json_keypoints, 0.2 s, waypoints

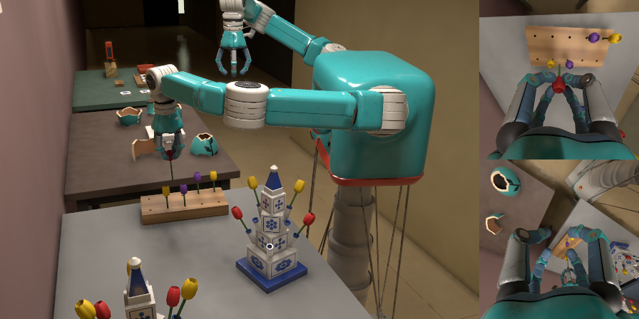R 381 -168 371, 0 -1 -100, -2 100 -1, 39, tips 0 -26 123, 26 0 123, 0 27 123, -26 0 123. L 561 95 199, -1 -6 -100, -50 -86 5, 16, tips 0 14 123, 15 0 123, 0 -15 123, -15 0 123. Base. Camera 387 1239 679, -2 -92 -40, -100 2 0
{"right": {"points": [381.1, -167.5, 491.2, 381.7, -197.8, 371.4, 380.3, -138.8, 371.0], "thumb": [0.0, -25.9, 123.5], "index": [26.1, 0.0, 123.3], "middle": [0.0, 26.5, 122.9], "ring": [-26.1, 0.0, 123.3]}, "left": {"points": [562.1, 101.7, 318.5, 551.6, 79.2, 199.7, 569.8, 110.6, 197.7], "thumb": [0.0, 14.3, 123.4], "index": [15.1, 0.0, 123.2], "middle": [0.0, -15.4, 123.1], "ring": [-15.3, 0.0, 123.3]}, "base": [0.0, 0.0, 0.000]}

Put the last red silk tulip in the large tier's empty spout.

{"right": {"points": [380.8, -167.5, 491.5, 381.4, -198.0, 371.7, 380.0, -138.6, 371.3], "thumb": [0.0, -26.0, 123.5], "index": [25.9, 0.0, 123.3], "middle": [0.0, 26.6, 122.9], "ring": [-26.5, 0.0, 123.3]}, "left": {"points": [565.9, 147.9, 353.6, 557.9, 127.1, 235.2, 568.7, 145.5, 233.2], "thumb": [0.0, 11.6, 122.1], "index": [11.6, 0.0, 121.6], "middle": [0.0, -12.0, 121.6], "ring": [-11.7, 0.0, 121.6]}}
